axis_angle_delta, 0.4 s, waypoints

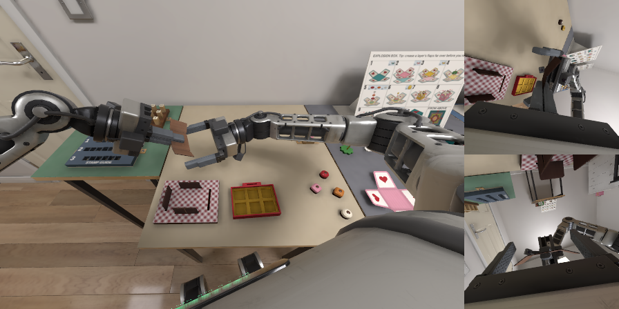R 412 -9 968, 3 100 -8, -100 3 -3, 109. L 411 6 999, 0 -82 -57, -4 -57 82, 1. Base. Head -20 50. Camera 112 -26 1266, 60 -22 -77, -34 -94 0

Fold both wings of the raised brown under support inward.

right position: 0.0 1.2 0.5; rotation: -0.52 -0.80 0.28 0.3
left position: 0.0 -0.1 0.1; gripper: 0.0
base: 0.0 0.0 0.0
head: 0.2 0.0
